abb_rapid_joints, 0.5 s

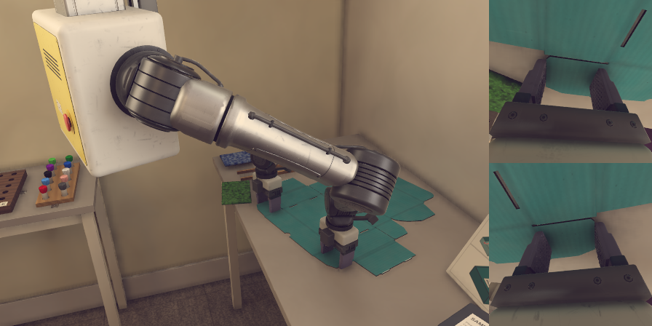R joints 59 34 -107 83 66 -53 61, 467 -196 814, 0 5 -100, -1 -100 -5, 62. L joints 56 27 -101 80 63 -58 63, 470 131 814, 0 -5 -100, 0 -100 5, 63. Torso joints 501. Base. Camera -200 -902 1565, 44 78 -44, 85 -52 -6
T_ROB_R: MoveAbsJ [59.4,33.9,-106.9,82.8,66.3,-52.7,60.6], vmax, fine, tool0;
T_ROB_R: g_MoveTo 62.4;
T_ROB_L: MoveAbsJ [56.1,26.8,-101.5,80.2,62.7,-58.4,63.5], vmax, fine, tool0;
T_ROB_L: g_MoveTo 62.8;
Set_torso [500.6];
Set_base [0.0,0.0,0.0];

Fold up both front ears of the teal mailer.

T_ROB_R: MoveAbsJ [59.4,34.2,-106.7,85.3,65.4,-52.6,64.6], vmax, fine, tool0;
T_ROB_R: g_MoveTo 59.8;
T_ROB_L: MoveAbsJ [57.0,26.9,-101.5,79.7,64.9,-57.4,59.1], vmax, fine, tool0;
T_ROB_L: g_MoveTo 60.0;
Set_base [-0.1,0.1,0.0];
